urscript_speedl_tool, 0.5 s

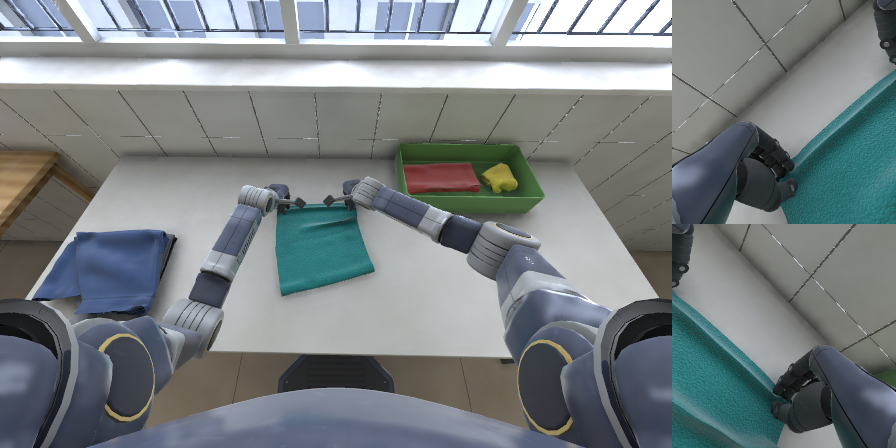R 46 689 510, -1 100 4, -21 -4 98, 7, tips 15 34 125, 21 56 126, 4 56 126, -13 55 122, -28 57 109. L -173 690 495, 0 100 5, -8 5 -100, 8, tips 15 -33 124, 21 -56 126, 4 -57 126, -12 -58 121, -28 -56 110. Base. Head 0 58. Camera 1487, 0 85 53, 100 0 0

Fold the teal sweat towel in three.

speedl(in_tool([0.000, -0.004, 0.000, 0.00, 0.00, 0.00]), a=5) # right
rq_move(255) # right
set_thumb([0.003, 0.030, -0.011]) # right
set_index([-0.002, -0.021, -0.008]) # right
set_middle([0.001, -0.011, -0.005]) # right
set_ring([0.000, -0.011, 0.000]) # right
set_little([0.000, -0.012, 0.000]) # right
speedl(in_tool([0.000, 0.003, 0.000, 0.00, 0.00, 0.00]), a=5) # left
rq_move(255) # left
set_thumb([0.001, -0.004, 0.001]) # left
set_index([0.000, 0.007, -0.001]) # left
set_middle([0.001, 0.008, 0.000]) # left
set_ring([0.000, 0.015, 0.000]) # left
set_little([0.000, 0.010, 0.000]) # left
set_base([0.000, 0.000, 0.000])
set_head([0.00, 0.00])
